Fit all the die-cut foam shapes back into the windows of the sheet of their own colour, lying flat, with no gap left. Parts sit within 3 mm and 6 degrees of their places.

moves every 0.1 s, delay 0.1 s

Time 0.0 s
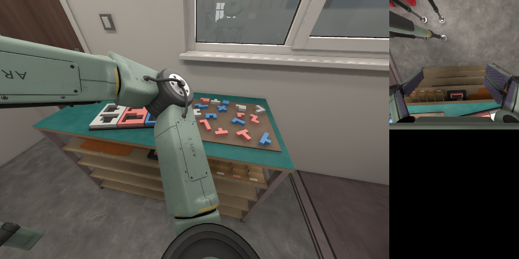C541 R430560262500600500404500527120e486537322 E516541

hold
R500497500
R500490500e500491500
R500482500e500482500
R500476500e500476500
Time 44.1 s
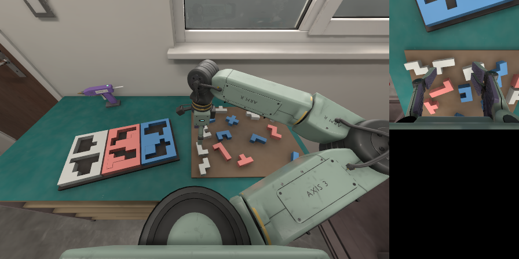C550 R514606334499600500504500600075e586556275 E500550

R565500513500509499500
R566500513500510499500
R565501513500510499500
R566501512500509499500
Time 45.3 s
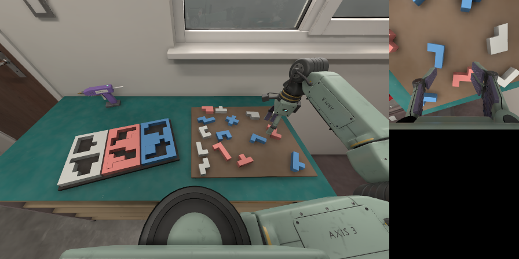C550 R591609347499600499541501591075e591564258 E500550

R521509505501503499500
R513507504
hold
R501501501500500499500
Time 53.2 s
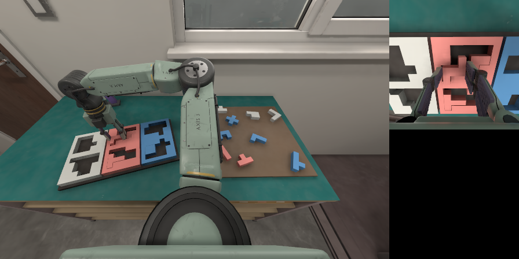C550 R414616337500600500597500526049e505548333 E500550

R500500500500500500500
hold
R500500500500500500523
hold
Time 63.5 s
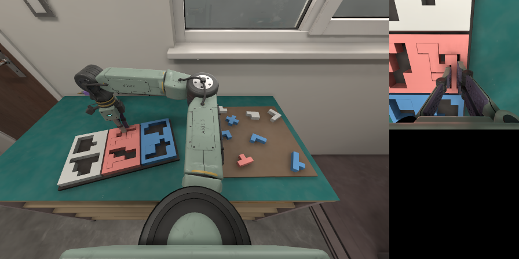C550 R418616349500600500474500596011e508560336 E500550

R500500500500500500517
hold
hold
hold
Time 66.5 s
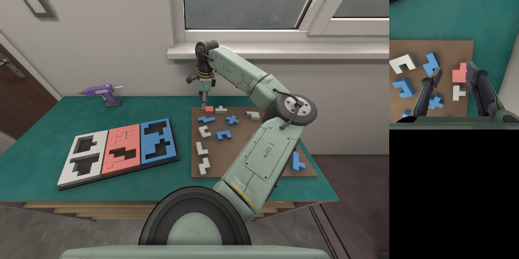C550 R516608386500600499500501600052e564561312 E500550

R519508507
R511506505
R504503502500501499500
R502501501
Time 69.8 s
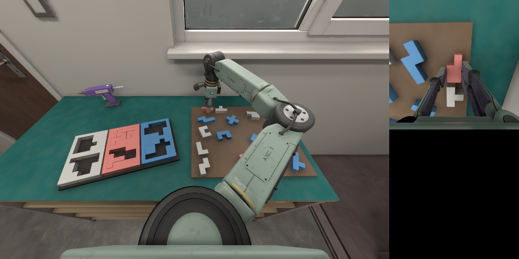C550 R522619390499600500501500600031e566567310 E500550

R497477498
R493477494500499500500
R485480488
R477483481500498500500
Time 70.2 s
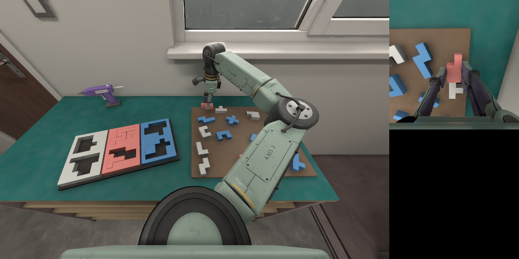C550 R519610387499600501500499600031e566563310 E500550

R467487473500497500500
R460491467500496500500
R456495463499496500500
R453498461499496500500
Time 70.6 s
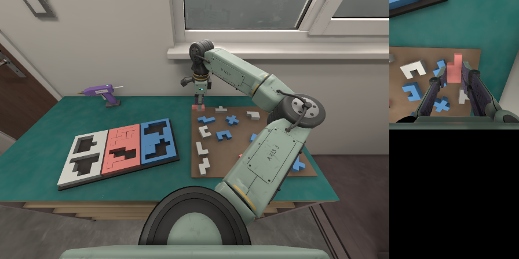C550 R504606375500600501496499600031e566559309 E500550

R451500460499495500500
R451500461499495501500
R451500461499496501500
R451500460499496501500
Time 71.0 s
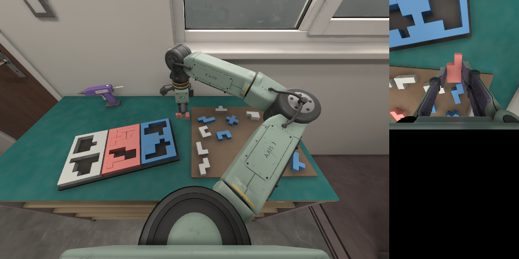C550 R484606359500600501489499599031e561557313 E500550

R452500460500495500500
R451500460500495500500
R451500460499496501500
R451500460499496501500
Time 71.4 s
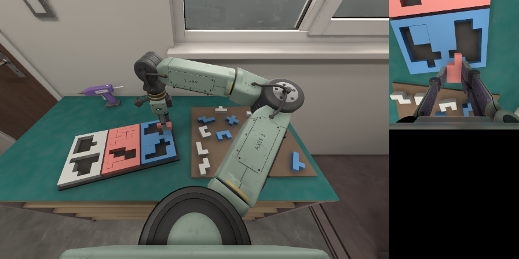C550 R464606342500600501483499599031e552554319 E500550

R452501461499495501500
R453503462499495500500
R455506464499496500500
R460507467500497501500e461498515
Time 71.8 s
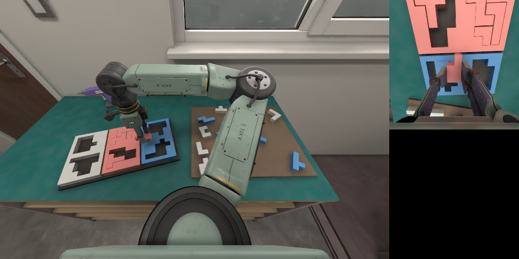C550 R445607327500600500477500597031e535550327 E500550

R468508473500497501500e468502512
R476508480
R484507487
R490505492500499501500
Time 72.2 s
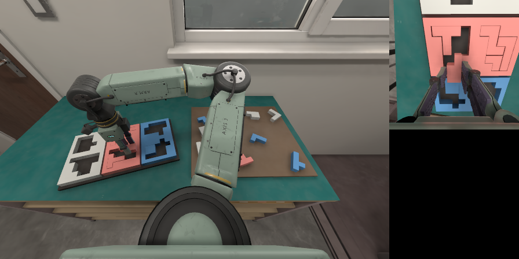C550 R434610318500600501474499597031e524550331 E500550

R495503497
hold
R500500500
hold
hold
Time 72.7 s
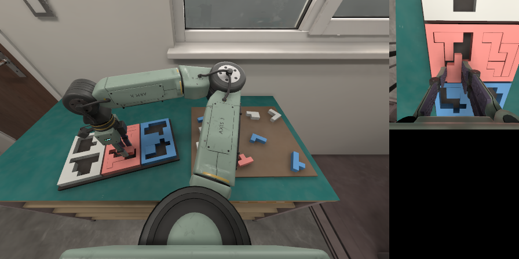C550 R433611317499600501473499596031e523551331 E500550

hold
R501504501499500499500
R501508501
R501510501
R501510500
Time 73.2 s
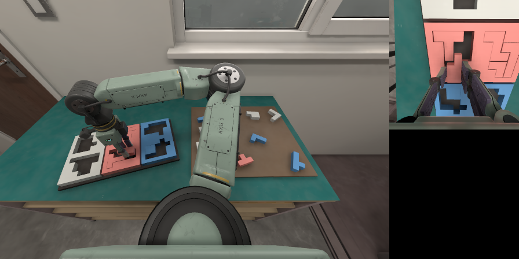C550 R433613317500600500473500596031e523552332 E500550

R501509499
R501507499
R501505499
hold
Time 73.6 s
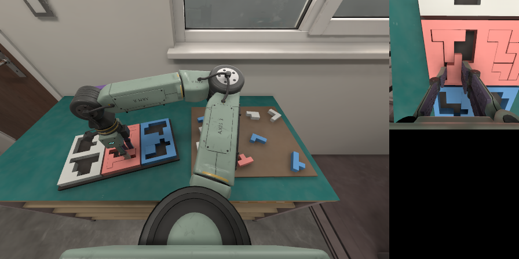C550 R433616317500600500473500596031e523553332 E500550

hold
hold
R500500500500500500520
hold
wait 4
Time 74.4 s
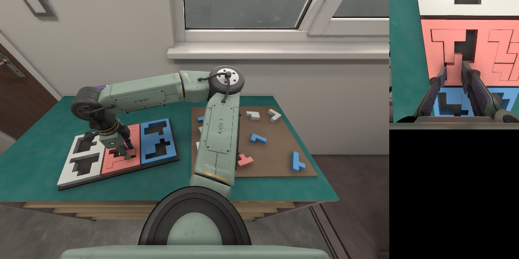C550 R434616317500600500473500596036e523553332 E500550

hold
hold
hold
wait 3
R503494501
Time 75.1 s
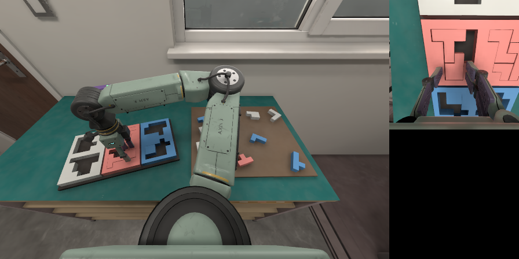C550 R433616317500600500473500596051e523553332 E500550

R507488503500499500524
R516483506
R526482510
R538484515
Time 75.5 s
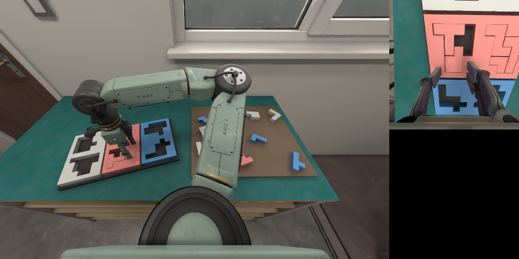C550 R440610319499600500472500596063e530552329 E500550

R548487520500499500500
R554490522
R556493522
R558497523500499499500
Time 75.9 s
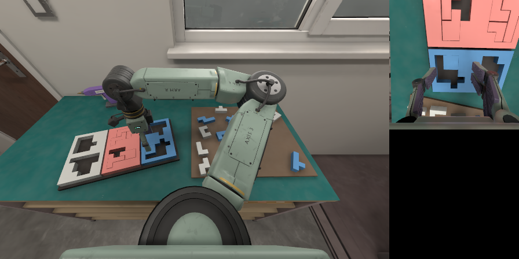C550 R461606327499600500472500596075e551554320 E500550

R557500523
R558501523500499499500
R557500523500499499500
R558502523500498499500e533502463
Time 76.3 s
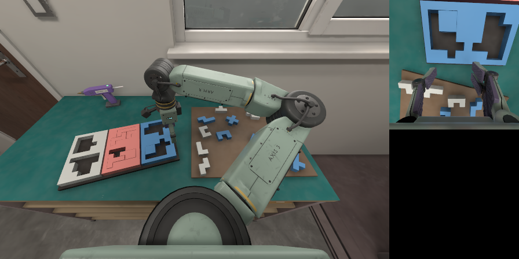C550 R484606337499600500470500595075e569560306 E500550

R556504522e528496463
R553506521e524501467
R548507519
R539509516501499499500
